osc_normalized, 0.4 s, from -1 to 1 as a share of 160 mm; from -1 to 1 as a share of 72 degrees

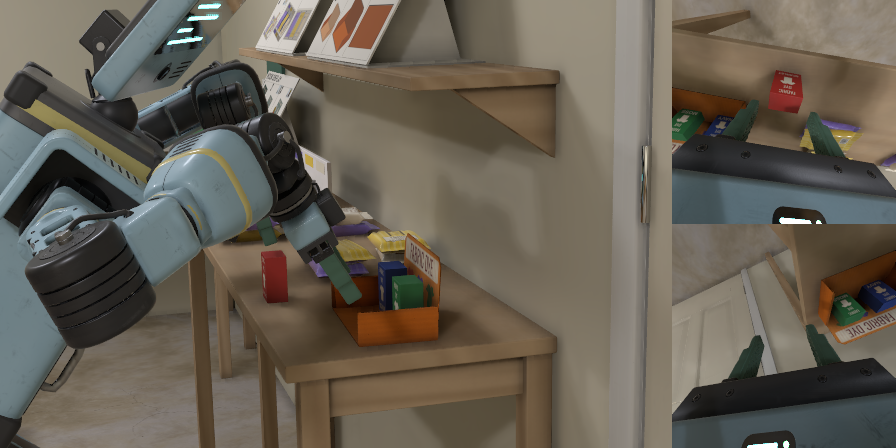R 414 -332 129, 52 16 -84, 4 98 21, 60. L 384 81 111, 28 -2 -96, 7 100 0, 68. Base. Camera 115 -1609 461, 22 96 -20, 97 -23 -3

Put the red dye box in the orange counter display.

[0.000, 0.000, 0.000, 0.000, 0.000, 0.000, -0.09, -0.022, 0.027, 0.001, 0.000, 0.000, 0.000, -0.24, 0.000, 0.000, 0.000]
